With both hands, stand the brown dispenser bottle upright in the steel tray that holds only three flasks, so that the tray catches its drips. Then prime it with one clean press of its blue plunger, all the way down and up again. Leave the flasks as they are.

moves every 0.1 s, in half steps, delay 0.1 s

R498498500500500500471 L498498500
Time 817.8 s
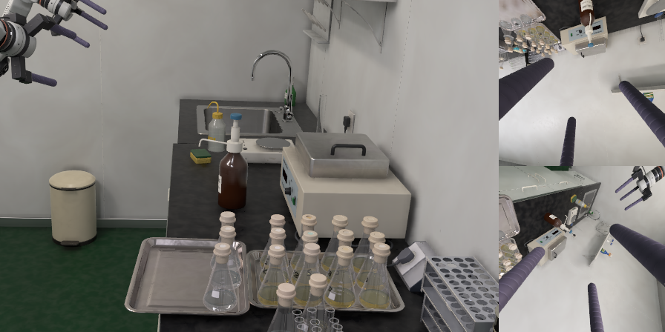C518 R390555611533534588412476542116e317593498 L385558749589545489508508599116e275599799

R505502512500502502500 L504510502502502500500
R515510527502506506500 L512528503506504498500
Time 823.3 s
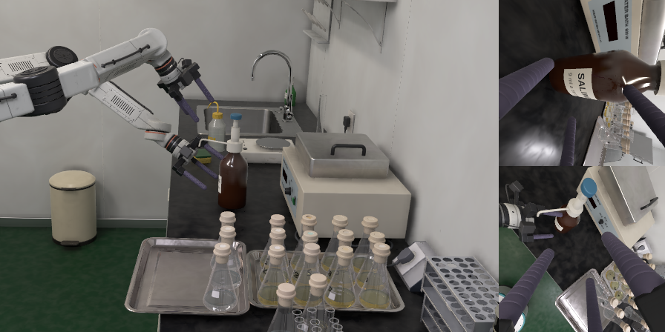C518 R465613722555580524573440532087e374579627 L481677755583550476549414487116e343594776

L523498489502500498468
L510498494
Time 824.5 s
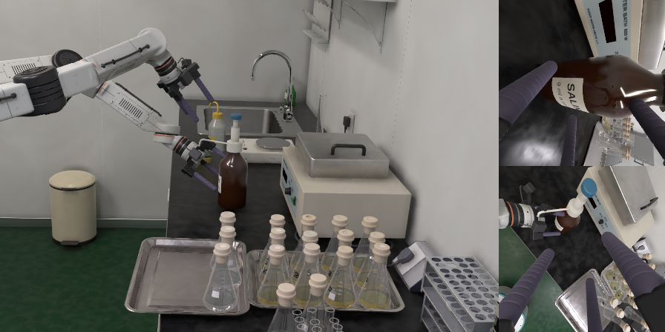C518 R465613722555580524573440532087e374579627 L487677753583550476548413486105e349595771

L470496459
L461496448
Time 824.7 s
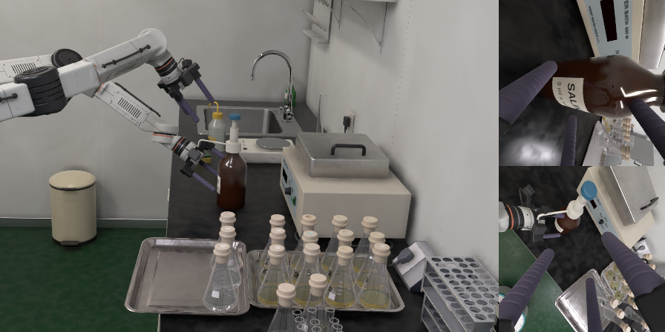C518 R466613722555580524574440532087e374579627 L486677751583551477549414487105e348595772

L457496444
L457496444
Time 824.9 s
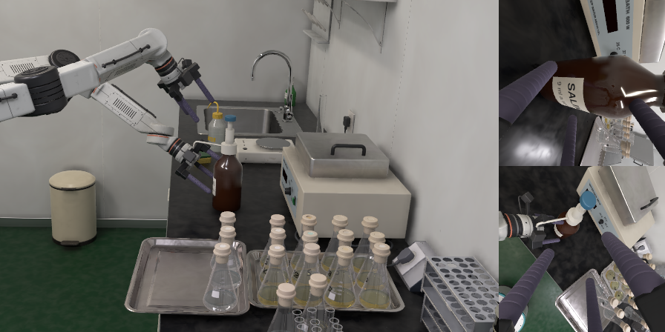C518 R465613722555580524573440532087e374579627 L482677746583551477549414487105e344596775

L459496444
Re495508514 L459494446e475540519
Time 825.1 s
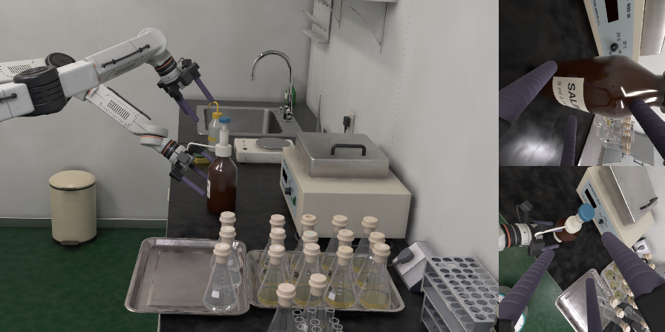C518 R465613722555580524573440532087e374579627 L478677740583551477549414487105e340599779

L459494446e481538515
L464494452
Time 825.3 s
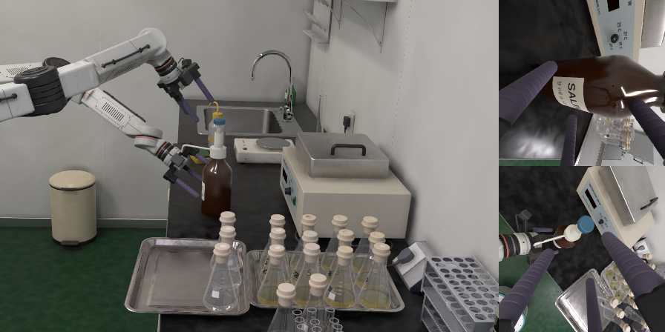C518 R466613722555580524573440532087e374579627 L474677734583551477550414487104e337604781

L470494459
L479494471500502496500
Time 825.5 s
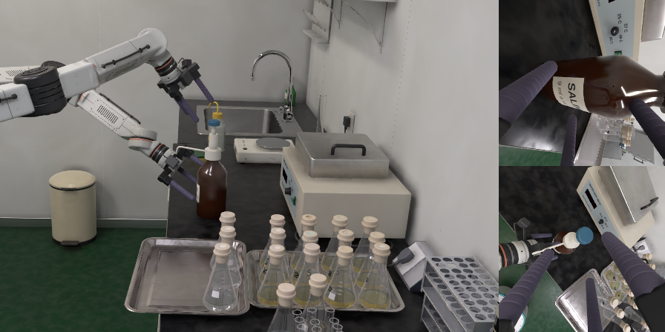C518 R465613722555580524573440532087e374580627 L470677730583551477549414487104e335607783

L489494484502502496500
hold
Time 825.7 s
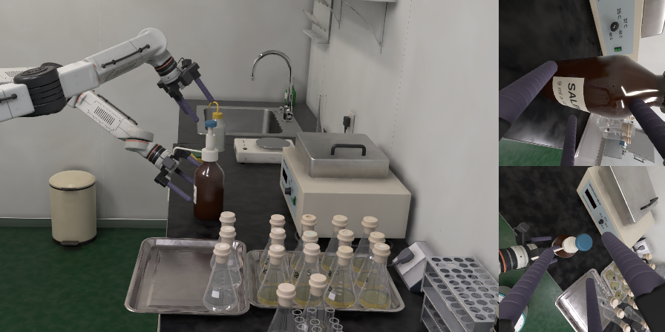C518 R465613722555580524573440532087e374580627 L468677727583550477549414487104e333608784

hold
hold
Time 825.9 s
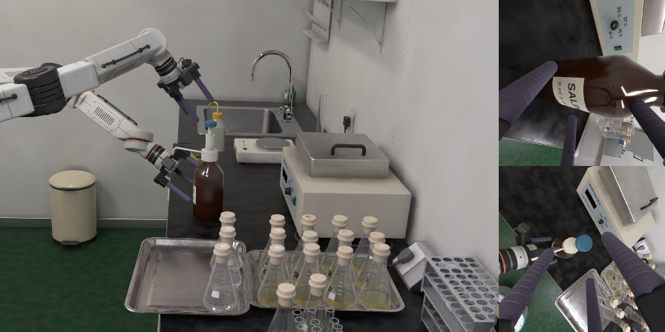C518 R465613722555580524573440532087e374580627 L468677727583550476549414487104e333609784

hold
hold
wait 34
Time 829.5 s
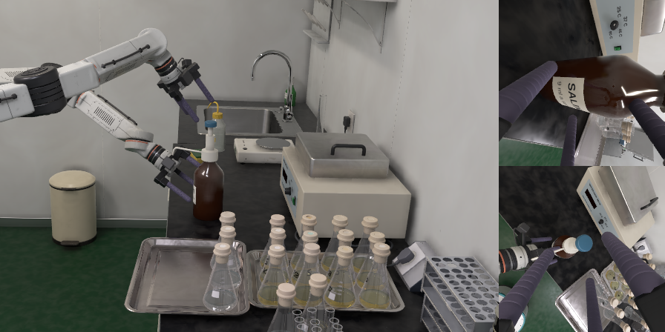C518 R465613722555580524573440532087e374580627 L468677727583550476549414487104e333609784

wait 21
R498514496
R502530496500502500500
